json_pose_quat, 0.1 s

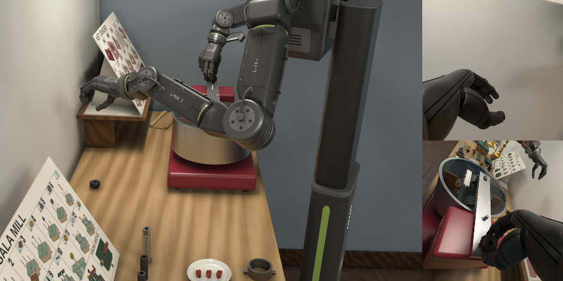R 383 -224 250, -1 -2 -100, 5 100 -2, 24, tips 11 22 104, 20 60 105, 5 59 105, -8 33 52, -17 34 47. L 501 309 304, 58 0 -82, -82 0 -58, 22, tips 12 -22 104, 18 -57 106, 3 -57 106, -11 -58 102, -23 -59 92. Base. Camera -277 1420 795, 34 -85 -40, -92 -39 5
{"right": {"position": [0.383, -0.224, 0.250], "rotation": [0.003, -0.027, -1.000, 0.011], "gripper": 0.024, "thumb": [0.011, 0.022, 0.104], "index": [0.020, 0.060, 0.105], "middle": [0.005, 0.059, 0.105], "ring": [-0.008, 0.033, 0.052], "little": [-0.017, 0.034, 0.047]}, "left": {"position": [0.501, 0.309, 0.304], "rotation": [0.214, -0.674, 0.674, -0.212], "gripper": 0.022, "thumb": [0.012, -0.022, 0.104], "index": [0.018, -0.057, 0.106], "middle": [0.003, -0.057, 0.106], "ring": [-0.011, -0.058, 0.102], "little": [-0.023, -0.059, 0.092]}, "base": [0.000, 0.000, 0.000]}

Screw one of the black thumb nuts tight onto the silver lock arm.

{"right": {"position": [0.382, -0.223, 0.251], "rotation": [0.002, -0.318, -0.948, 0.005], "gripper": 0.009, "thumb": [0.017, 0.053, 0.091], "index": [0.017, 0.043, 0.100], "middle": [0.004, 0.043, 0.099], "ring": [-0.008, 0.034, 0.051], "little": [-0.018, 0.034, 0.045]}, "left": {"position": [0.501, 0.310, 0.304], "index": [0.018, -0.056, 0.106]}}
